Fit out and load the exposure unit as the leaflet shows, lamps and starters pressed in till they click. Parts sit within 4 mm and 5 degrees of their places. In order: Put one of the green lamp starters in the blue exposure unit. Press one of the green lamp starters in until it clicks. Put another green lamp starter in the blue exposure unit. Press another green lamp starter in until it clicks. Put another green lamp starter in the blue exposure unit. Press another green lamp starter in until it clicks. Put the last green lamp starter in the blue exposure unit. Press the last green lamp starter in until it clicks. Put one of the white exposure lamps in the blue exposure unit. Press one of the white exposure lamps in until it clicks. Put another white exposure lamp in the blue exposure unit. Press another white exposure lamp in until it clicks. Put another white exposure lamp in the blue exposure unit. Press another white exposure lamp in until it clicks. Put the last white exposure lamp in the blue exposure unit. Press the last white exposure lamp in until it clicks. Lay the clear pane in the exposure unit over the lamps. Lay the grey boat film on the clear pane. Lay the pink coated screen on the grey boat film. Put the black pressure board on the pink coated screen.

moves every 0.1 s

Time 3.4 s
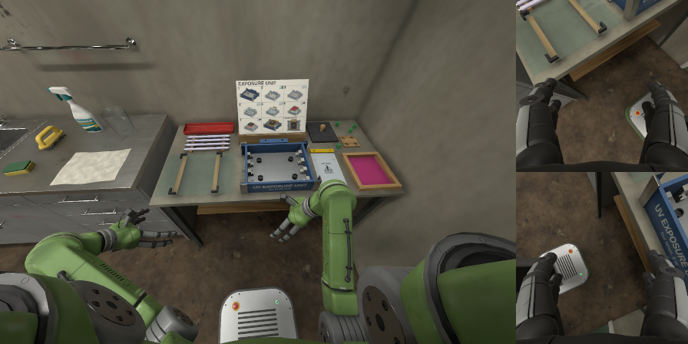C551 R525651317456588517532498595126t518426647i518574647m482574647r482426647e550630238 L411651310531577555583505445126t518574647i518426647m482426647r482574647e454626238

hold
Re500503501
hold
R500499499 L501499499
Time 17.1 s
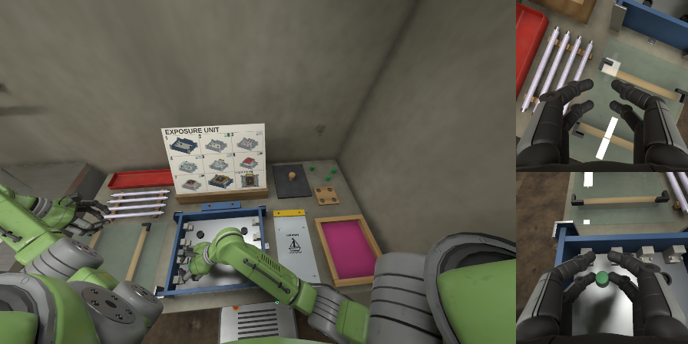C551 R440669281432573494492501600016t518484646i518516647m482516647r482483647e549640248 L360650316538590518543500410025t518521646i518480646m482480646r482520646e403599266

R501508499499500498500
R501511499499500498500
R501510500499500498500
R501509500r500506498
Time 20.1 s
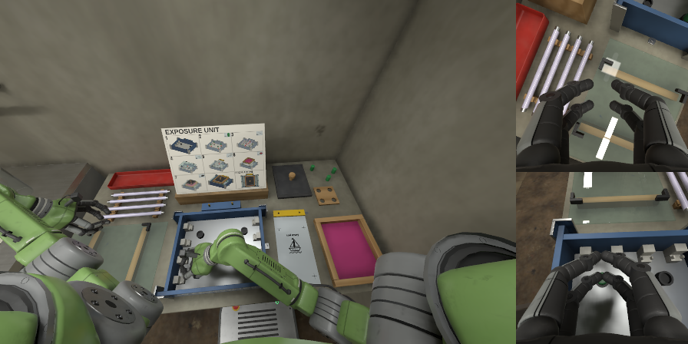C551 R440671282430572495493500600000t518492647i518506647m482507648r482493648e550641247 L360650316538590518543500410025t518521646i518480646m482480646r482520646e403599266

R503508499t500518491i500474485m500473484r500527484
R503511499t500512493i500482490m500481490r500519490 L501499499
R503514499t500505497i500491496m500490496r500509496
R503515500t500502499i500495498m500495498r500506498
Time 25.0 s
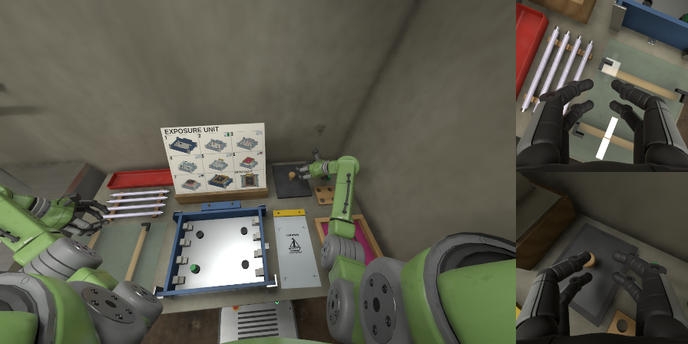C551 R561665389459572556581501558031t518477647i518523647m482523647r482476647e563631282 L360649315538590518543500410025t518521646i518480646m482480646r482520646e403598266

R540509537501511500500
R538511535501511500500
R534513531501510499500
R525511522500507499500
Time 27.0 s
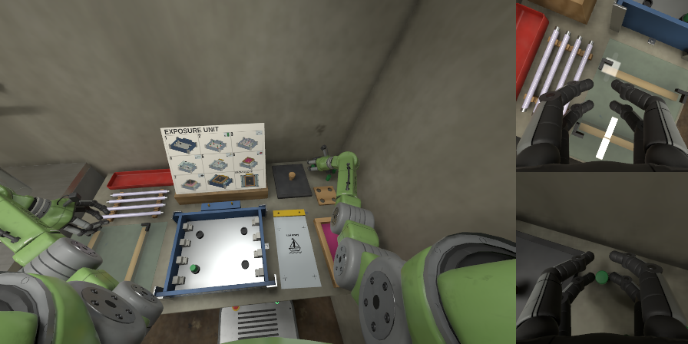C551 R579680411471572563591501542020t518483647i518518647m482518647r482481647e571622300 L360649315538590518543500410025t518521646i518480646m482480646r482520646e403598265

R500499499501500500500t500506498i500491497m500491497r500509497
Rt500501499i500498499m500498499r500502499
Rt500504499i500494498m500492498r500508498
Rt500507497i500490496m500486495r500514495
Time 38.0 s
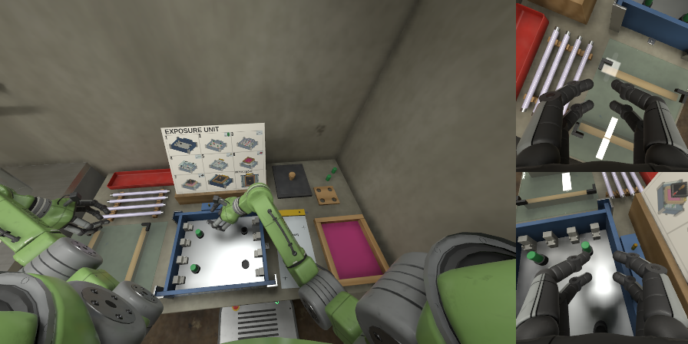C551 R463661324431572508512500599032t518476646i518524647m482524646r482476647e545636255 L360649315539590518543500410025t518521646i518480646m482480646r482520646e403598266

R550491523500514500500m500499500
R550492523500515500500t500501500r500501500
R550493523500515500500i500499500
R550493523501515499500
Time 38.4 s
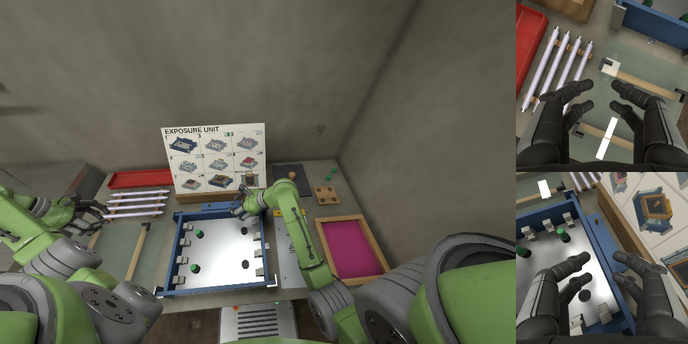C551 R484657334434571522533501594032t518476646i518524647m482524646r482476647e550636251 L360649315539590518543500410025t518521646i518480646m482480646r482520646e403598266

R551494522501515499500
R551494523500515499500
R551497523500514500500
R550500523500514500500
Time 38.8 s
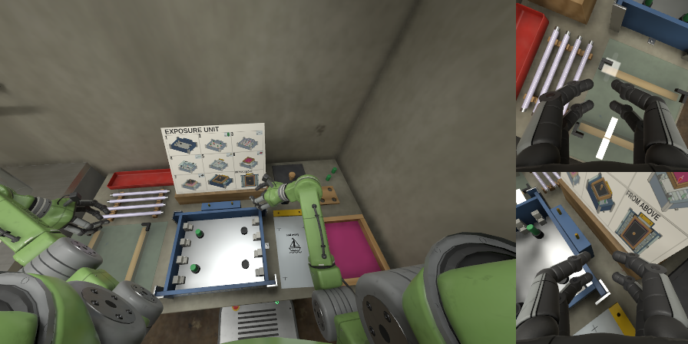C551 R505655344440572536552501586031t518477646i518523647m482524646r482477647e551635249 L360649315539590518543500410025t518521646i518480646m482480646r482520646e403598266

R550503523500515499500
R550505524500515499500
R550507523501515499500
R551508523501515499500
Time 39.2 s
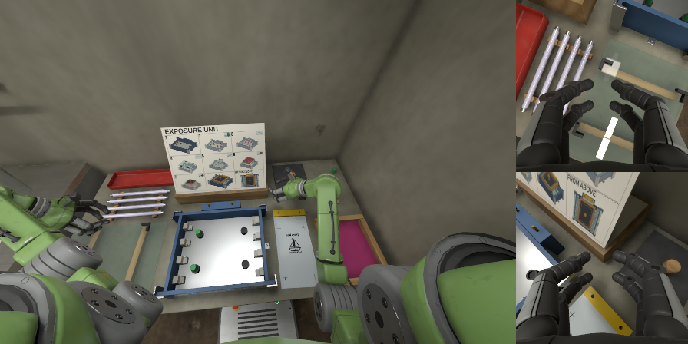C551 R526657355449572547568501573031t518477646i518523647m482524646r482477647e551635252 L360649315538590518543500410025t518521646i518480646m482480646r482520646e403598266

R551508523500515500500
R550508523500515500500
R550508524500515499500
R550508524501515499500
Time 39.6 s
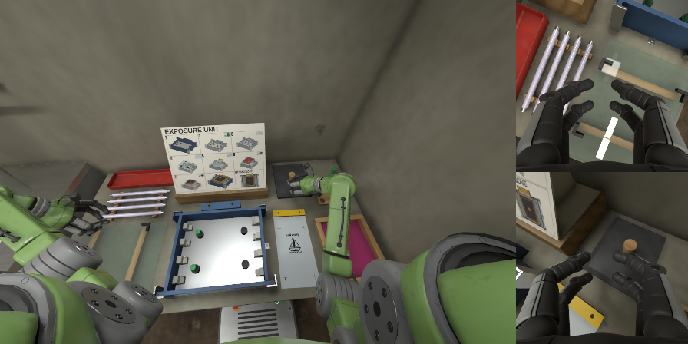C551 R547660365460572557582501557031t518477646i518523647m482524646r482477647e554635257 L360649315538590518543500410025t518521646i518480646m482480646r482520646e403598266

R550508523501515499500
R551509523500515499500
R551508524500515499500
R551508524500516500500
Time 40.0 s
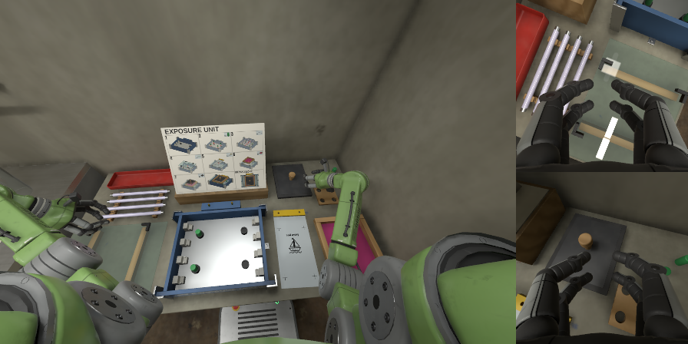C551 R568664375473572564592501539031t518477646i518523647m482524646r482477647e558634265 L360649315538590518543500410025t518521646i518480646m482480646r482520646e403598266

R550509523501515500500
R549510523501515499500
R547512522500514499500
R543513521500513499500
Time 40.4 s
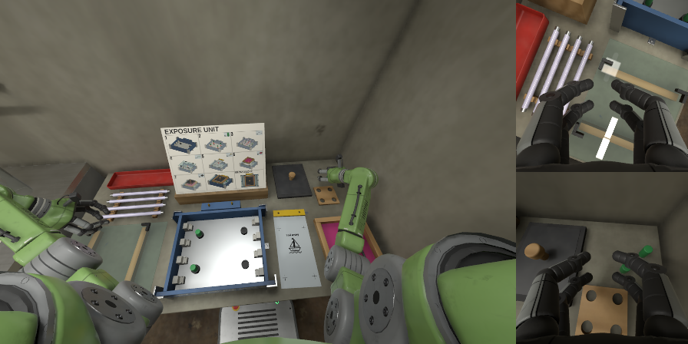C551 R589668385486572568598501519031t518477646i518523647m482524646r482477647e564633273 L360649315538590518543500410025t518521646i518480646m482480646r482520646e403598266

R532511515500510499500
R520507509501507499500
R510504504
hold
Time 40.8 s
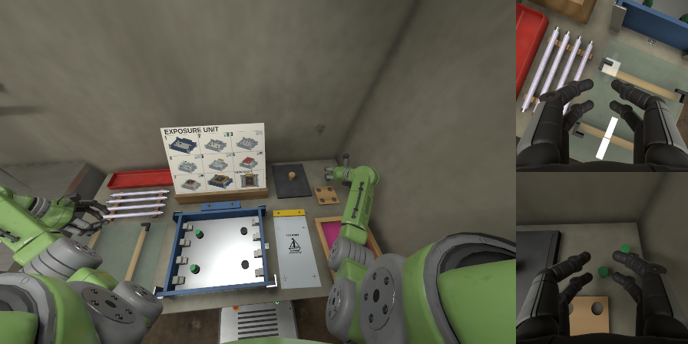C551 R598672389494572569600500509031t518477646i518523647m482524646r482477647e567632277 L360649315538590518543500410025t518521646i518480646m482480646r482520646e403598266

hold
hold
hold
R501502500
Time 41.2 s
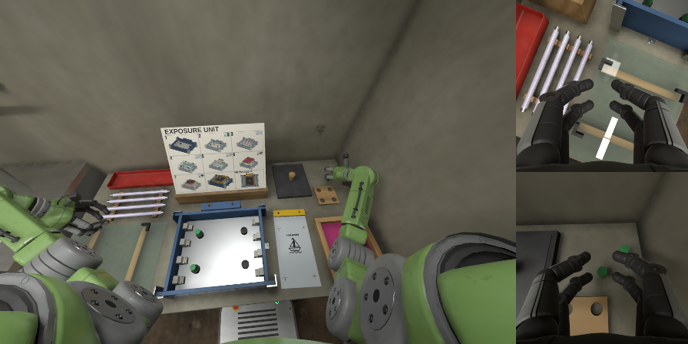C551 R598672390494572570600500508031t518477646i518523647m482524646r482477647e567632278 L360649315538590518543500410025t518521646i518480646m482480646r482520646e403598266

R501504501
R500508503
R500512505
R500514505
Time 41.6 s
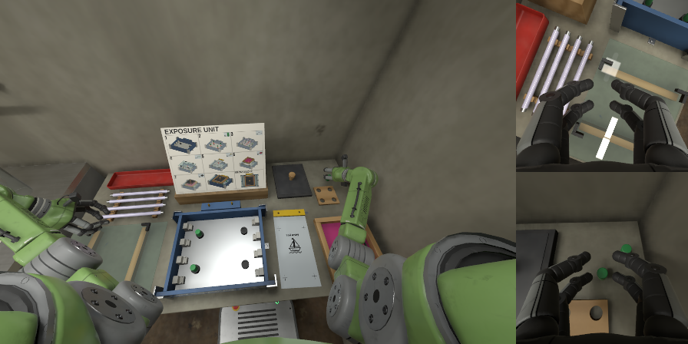C551 R598676391494572569600500509031t518477646i518523647m482524646r482477647e567632279 L360649315538590518543500410025t518521646i518480646m482480646r482520646e403598266

R500513505499501501500t500502500i500497500m500498500r500503500
R500510504t500504500i500495500m500495500r500505500
R501506502500500500500i500495500r500505500
Rt500504500i500495500m500495500r500505500
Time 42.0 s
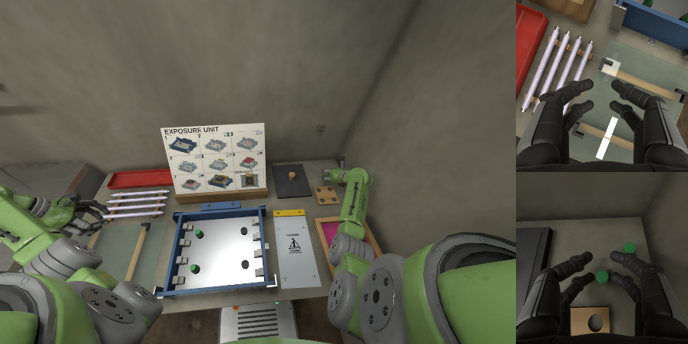C551 R598680393494572569600501508024t518480646i518519647m482520646r482481647e568632281 L360649315538590518543500410025t518521646i518480646m482480646r482520646e403598266

Rt500504500m500496500
R500499499t500503499i500495498m500495498r500505498
Rt500506498i500490496m500490496r500511496
Rt500509497i500485494m500484494r500516494
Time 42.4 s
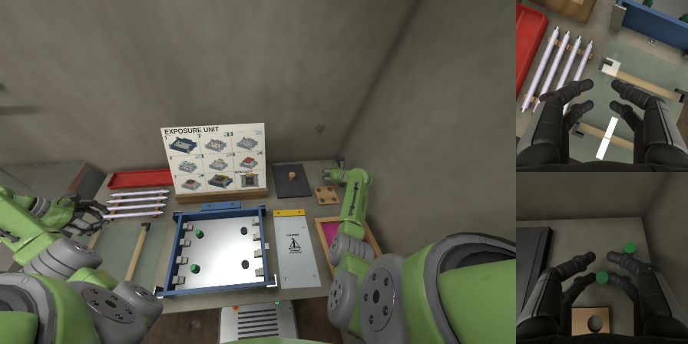C551 R598680393494572569600500508012t518485645i518513645m482517646r482484646e568632281 L360649315538590518543500410025t518521646i518480646m482480646r482520646e403598266

Rt500508497m500485494r500516494
R501498499i500493497r500515494
R501496499t500493503i500512505m500500501r500499501
R500492499
